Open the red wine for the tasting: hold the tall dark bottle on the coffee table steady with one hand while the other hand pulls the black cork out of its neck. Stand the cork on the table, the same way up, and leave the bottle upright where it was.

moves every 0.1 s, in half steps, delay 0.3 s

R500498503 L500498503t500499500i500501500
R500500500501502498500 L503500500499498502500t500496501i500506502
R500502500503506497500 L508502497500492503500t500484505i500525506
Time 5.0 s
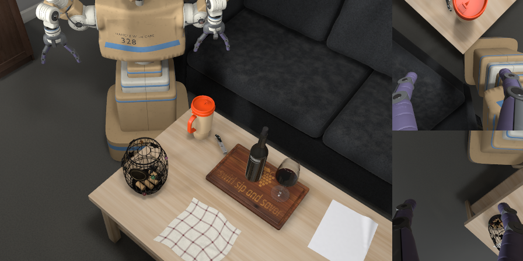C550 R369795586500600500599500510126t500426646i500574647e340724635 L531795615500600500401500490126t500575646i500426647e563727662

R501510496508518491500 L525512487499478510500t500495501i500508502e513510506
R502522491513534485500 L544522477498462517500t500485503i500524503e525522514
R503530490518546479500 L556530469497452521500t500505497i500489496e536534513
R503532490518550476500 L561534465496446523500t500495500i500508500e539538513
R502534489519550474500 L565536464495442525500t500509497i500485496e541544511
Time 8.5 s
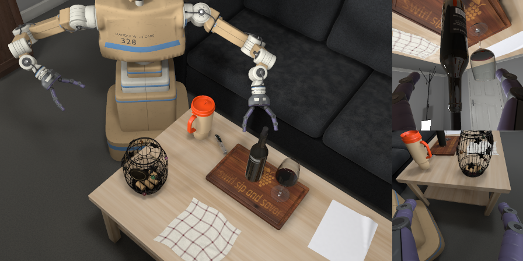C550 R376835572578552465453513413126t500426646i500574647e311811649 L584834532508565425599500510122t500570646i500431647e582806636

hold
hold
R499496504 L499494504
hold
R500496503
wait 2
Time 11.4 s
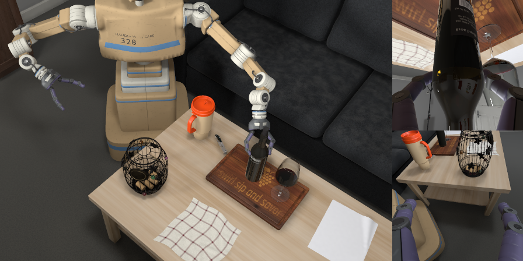C550 R376835572578551465453513413126t500426646i500574647e311811649 L584851513505571430600500507069t500544646i500459646e569805616

R502498501t500511500i500489500 L500482503
R511500496t500509499i500490499 L496462502500502500500
R523502491499498502500t500507500i500489500e494482482 L486444504498506499500
R544508482497496503500t500506500i500489500 L465446507498516499500
R563514472496494502500t500506500i500488500 L447462513500524500500
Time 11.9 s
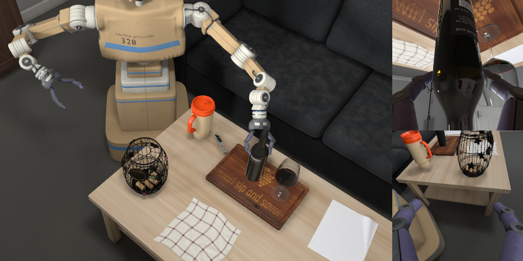C550 R376835572578552465453513413110t500436646i500563647e311811649 L585851513505572430600500507069t500544646i500459646e569804616

R568516466497494500500t500506500i500489500e502476433 L437470512499526502500
R566516467499496502500t500507500i500489500e520518428 L436476511499528502500
R570516465496496502500t500508500i500488500 L433480511500530500500
R581518461495494503500t500508500i500488500 L426480513500532500500
R588518459496492505500t500508500i500494500 L420480513499534502500
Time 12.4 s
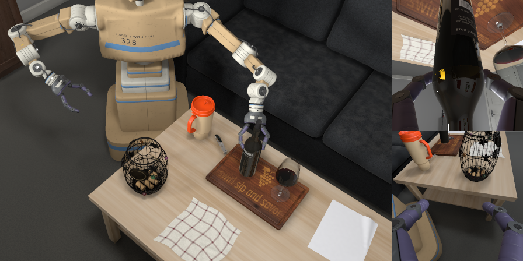C550 R390838565579552468456511411083t500447646i500546647e310805638 L575842514494571430600500492069t500544646i500459646e570802616

R595518457496492505500t500508500i500495500 L413484518499538502500
R590512459497492503500t500511500i500496500 L414490521499536502500
R591492467497494503500t500501500i500498500 L410498525499538502500
R587468475497496503500t500508498i500484496 L409504530500536500500
R588450480497496503500t500505500i500499500 L406506533500536500500e486504488
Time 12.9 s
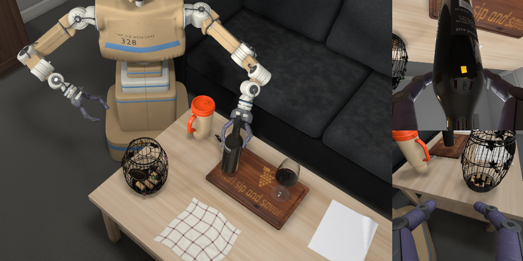C550 R412844554579554471462507408058t500459646i500533647e325820616 L554840517473571435592500462069t500544646i500459646e568802614

R587442482497496503500t500510498i500489497 L407508531500536500500e489494488
R585440483496496502500t500501501i500506502 L410508531500536503500e486490485
R587440485496496502500i500506501 L410508531500536503500e480492480
R587440485499496502500t500498501 L407508531500538500500e474490475
R584440485499496502500 L413508528500534500500e475484474
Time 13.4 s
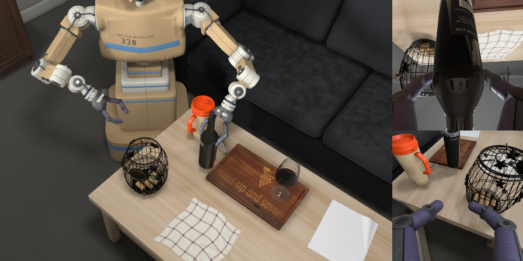C550 R437836546579556475467504406038t500470645i500524646e345819595 L528843525453572448574499433069t500544646i500459646e565804612

R587438485497496503500 L424518524500530500500e476488479
R587438485496496502500 L446530520500522500500e475504484
R585440486497496500500 L473532513499512502500e482512490
R585444486497498500500 L492526506
R585464483497498500500 L500512503
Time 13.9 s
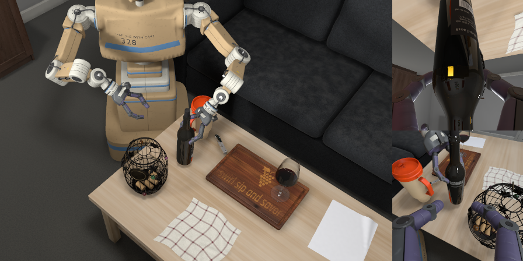C550 R462820541579557478472502404044t500469646i500530647e367806581 L504849532439571466548500412069t500544646i500459646e560802608

R580492484 L500502503
R572516483498500499500
R557532486
R535526490
R515512495
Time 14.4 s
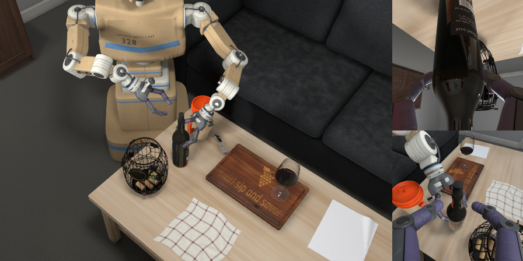C550 R486810536579558480475500403044t500469646i500530647e390790578 L500856533436571469543500410069t500544646i500459646e558805607

R503504500
hold
hold
hold
hold
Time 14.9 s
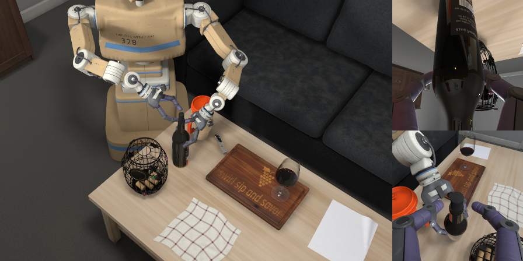C550 R495816534579558480475500403044t500469646i500530647e398790580 L500856533436571469544500410069t500544646i500459646e558805607

hold
R495496503
hold
hold
hold
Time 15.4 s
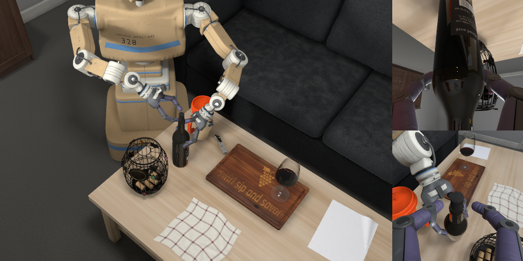C550 R495816534579557479475500403044t500469646i500530647e398790580 L500856533436571469544500410069t500544646i500459646e558805607

R510508501t500503499i500496499
R520516498t500510498i500485497
R513510500t500504500i500496500
Rt500503501i500497501
R497498503t500502501i500498501
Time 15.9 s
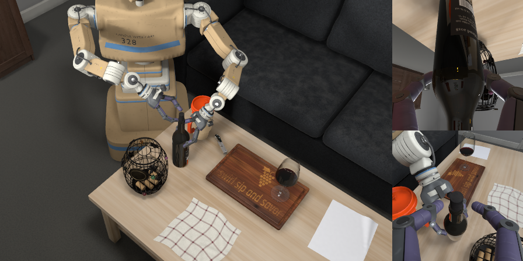C550 R496817533579557479475500403043t500470646i500529646e399790580 L500856533437571469544500410069t500544646i500459646e558805607

Rt500504501
Rt500505500i500496500
Rt500505500i500496500
Rt500505500i500496501
Rt500500499i500496501
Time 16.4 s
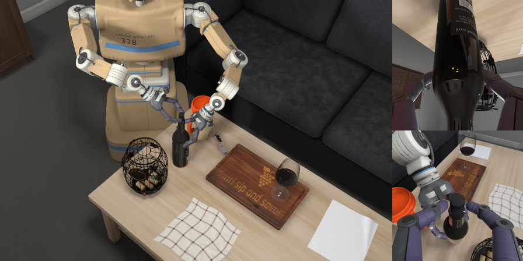C550 R498819533579557479475500403026t500478646i500521646e401790581 L500856533437571469544500410069t500544646i500459646e558805607

Rt500507497i500491497
Rt500519491i500474487
Rt500530484i500461475
R497496503t500532482i500459472
R497490503i500459472
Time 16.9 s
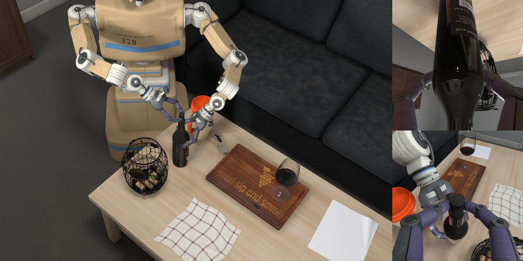C550 R498819533579557479475500403019t500481646i500516647e401790581 L500856533436571469544500410069t500544646i500459646e558805607

R497486503t500531483
R497480503
R496474505
R498470506
R495476506
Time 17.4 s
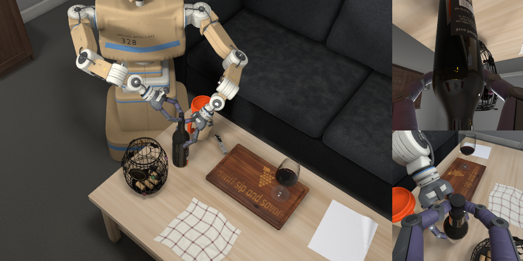C550 R498819533579558479475500403015t500484645i500515646e402790581 L500856533436571469544500410069t500544646i500459646e558805607

R496480502
R497472503
R496462505
R496458505
R498470506
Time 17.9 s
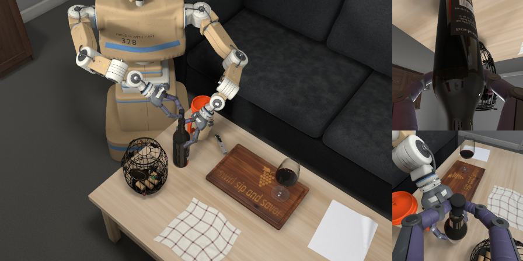C550 R498813533579557479475500403015t500484645i500515646e402786581 L500856533437571469544500410069t500544646i500459646e558805607

hold
hold
hold
R492502512500498500500
R486506525
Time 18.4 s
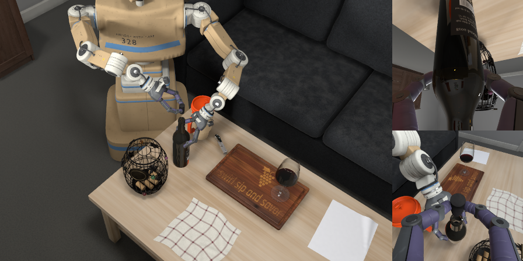C550 R498806533579557479475500403015t500484645i500515646e403780582 L500856533437571469544500410069t500544646i500459646e558805607

R471518549500496500500 L497490503
R459528573500492500500 L497480503
R454532582500490500500 L502460501500498500500
R457538581500490500500 L513440498500494500500
R468558562502490501500 L540444490500484500500
